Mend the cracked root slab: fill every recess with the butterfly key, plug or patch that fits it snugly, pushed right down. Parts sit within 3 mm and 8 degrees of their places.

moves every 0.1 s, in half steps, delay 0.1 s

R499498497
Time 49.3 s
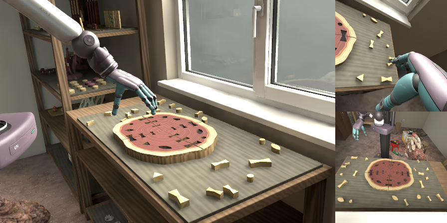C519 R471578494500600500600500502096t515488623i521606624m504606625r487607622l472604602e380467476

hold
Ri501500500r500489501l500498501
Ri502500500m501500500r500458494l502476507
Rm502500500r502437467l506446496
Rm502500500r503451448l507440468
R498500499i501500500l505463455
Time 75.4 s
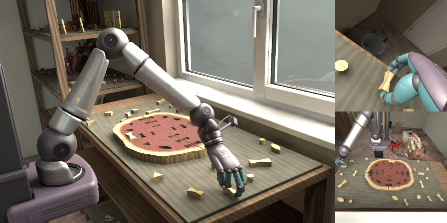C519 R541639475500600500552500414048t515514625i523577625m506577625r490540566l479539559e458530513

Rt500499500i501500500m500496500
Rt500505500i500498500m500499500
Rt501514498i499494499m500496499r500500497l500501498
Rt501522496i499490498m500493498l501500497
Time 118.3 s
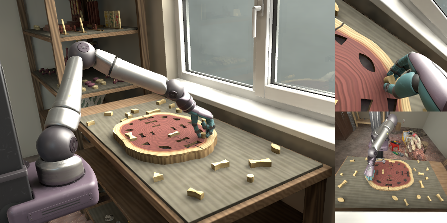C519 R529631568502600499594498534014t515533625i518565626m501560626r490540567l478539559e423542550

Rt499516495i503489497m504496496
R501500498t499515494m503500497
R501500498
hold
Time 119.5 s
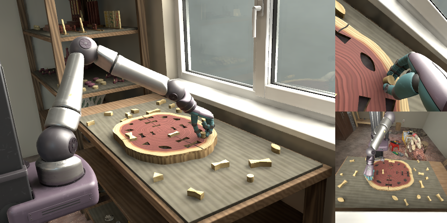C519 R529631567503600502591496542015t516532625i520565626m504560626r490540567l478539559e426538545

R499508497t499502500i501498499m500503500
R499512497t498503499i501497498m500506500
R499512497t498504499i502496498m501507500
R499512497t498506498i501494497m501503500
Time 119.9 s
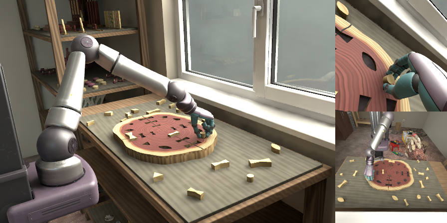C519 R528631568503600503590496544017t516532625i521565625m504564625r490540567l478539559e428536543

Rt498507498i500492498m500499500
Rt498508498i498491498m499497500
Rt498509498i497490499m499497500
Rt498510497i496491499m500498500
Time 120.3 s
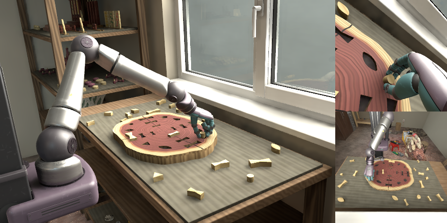C519 R528632568503600503590496544016t515533624i522564625m504564625r490540567l478539559e428536543

R501500498500500500500t498511497i497490499
Rt498513497i499489498
Rt498514496i502489496m500499500
Rt500515496i504494498m500498500
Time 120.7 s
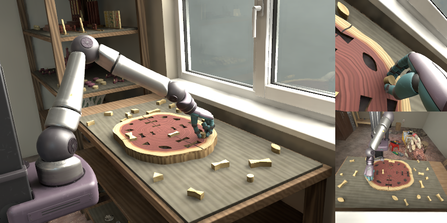C519 R528631568503600503590496544015t512533625i519564627m504563626r490540567l478539559e428536543

Rt502516495i504498498m500497499
R499496497t504516494i503498498m501495498
R499488497t505514495i501497498m501494498
R499486497t505511496i497492497m501492497
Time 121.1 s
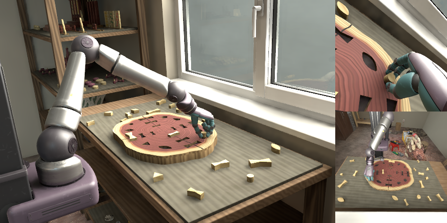C519 R528632568503600503590496544012t512538623i525568626m504564626r490540567l478539559e428536543

R499490497t503506498i495488497m501491496
R499498497t502503499m500491495
Rt501502500
Rt500498501m499506503
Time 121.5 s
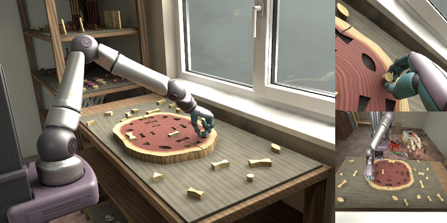C519 R528630568503600503590496544005t515538623i521561624m504555622r490540567l478539559e427536543

Rm500508504
Rm500506503
Rt500499500
hold
Rt500498500i501501501
R499492497t500489500i503514503m502508500
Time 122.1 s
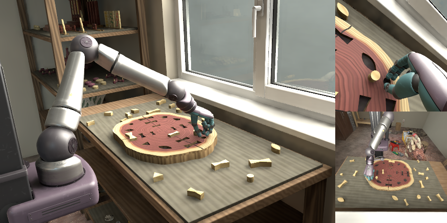C519 R528630568503600503590496544010t515534624i520556623m504562625r490540567l478539559e427536543

R499482497i503514502
R495472502500498500500
R490466511499496502500
R481468525497492503500
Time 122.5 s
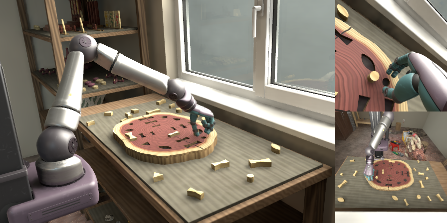C519 R528628568503600503590496544030t515524624i523570625m506570625r490540567l478539559e426536543

R472474537496490505500
R469484540494488504500
R474492531
R483496519497494501500
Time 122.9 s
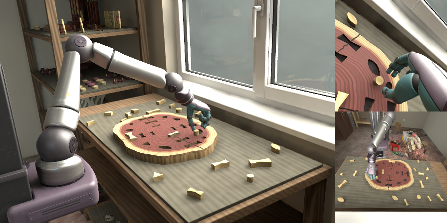C519 R524624573501600501587499549032t515523624i524571625m506570625r490540567l478539559e422536544

hold
hold
hold
R501500498
R501508498
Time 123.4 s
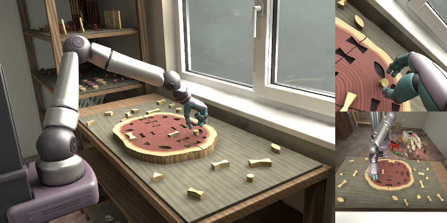C519 R522624576500600500586500551032t515523624i524571625m506570625r490540567l478539559e421536545

R501520498
R499528497
R499532497
R499526497
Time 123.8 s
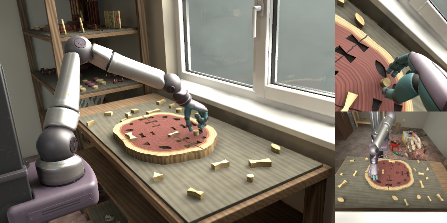C519 R522627576500600500586500551032t515523624i524571625m506570625r490540567l478539559e422537545

R501518498
hold
hold
hold
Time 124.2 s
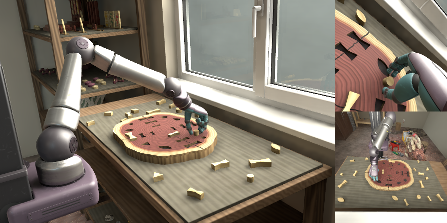C519 R522630576500600500586500551032t515523624i524571625m506570625r490540567l478539559e423538546

hold
Rt502510500i497492500m498492500
hold
Ri498493500
Rt500504500
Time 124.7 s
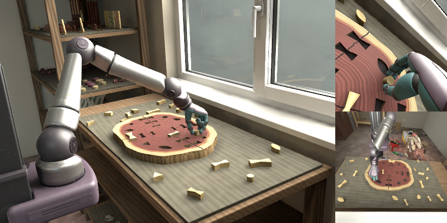C519 R522630576500600500586500551017t516531625i521564626m504563626r490540567l478539559e423538546

Rt500506500i500496500m500498500
Rt500508499i500495499m500497499
Rt500510498i500493499m500496498
R499500497t500511497i500493498m500495498
